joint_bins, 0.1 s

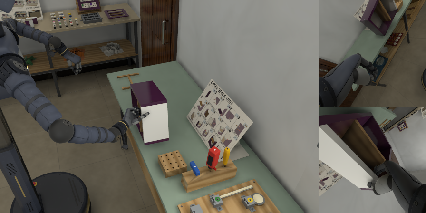R joints 42 63 -83 83 -115 -41 74, 618 -349 1113, 96 -12 25, 18 95 -24, 9, tips 16 34 124, 23 58 125, 7 58 125, -10 41 57, -22 41 52. L joints 14 76 -40 130 51 -45 19, 397 251 1083, 0 0 -100, -82 58 0, 0, tips 14 -43 123, 24 -50 125, 6 -51 126, -10 -41 61, -21 -40 55. Torso joints 926. Base. Camera 150 -1413 2086, 36 69 -63, 89 -45 1

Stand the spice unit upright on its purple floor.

129 129 136 141 142 147 103 0 128 128 128 128 128 128 128 128 128 128 128 128 128 128 128 128 128 128 128 128 128 128 0 128 128 128 128 128 128 128 128 128 128 128 128 128 128 128 128 128 128 128
